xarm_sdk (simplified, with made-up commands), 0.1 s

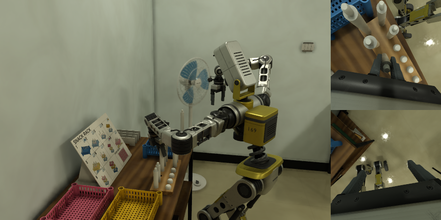R 378 -278 244, 0 0 -100, 0 -100 0, 110. L 290 361 123, -7 -29 -95, -98 22 0, 22. Base. Camera -749 1470 867, 64 -70 -32, -74 -67 -1
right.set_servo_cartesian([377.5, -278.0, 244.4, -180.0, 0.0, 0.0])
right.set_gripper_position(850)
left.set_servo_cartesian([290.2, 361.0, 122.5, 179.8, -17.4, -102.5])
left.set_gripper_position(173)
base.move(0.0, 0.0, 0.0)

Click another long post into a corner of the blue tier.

left.set_servo_cartesian([290.2, 361.0, 130.5, 179.8, -17.3, -102.5])
left.set_gripper_position(0)
